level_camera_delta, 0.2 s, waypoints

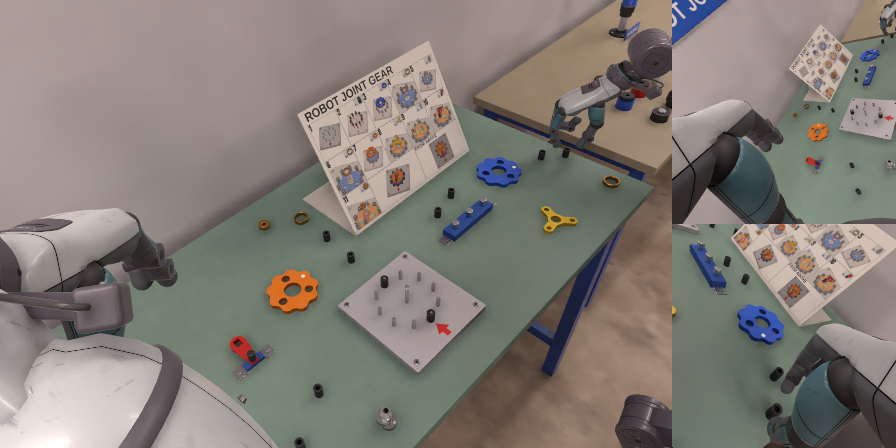R 509 772 1024, -1 100 0, -97 -1 23, 19, tips 21 31 153, 23 86 155, 9 54 93. L -196 342 229, 0 100 0, 8 0 -100, 119, tips 21 14 152, 30 -130 154, 6 -130 154. Base. Camera 820, -7 70 71, 100 9 0

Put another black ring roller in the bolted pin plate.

R500513503500501499494t500504500i500495500m500500499 L500500500t500500500 B500500500
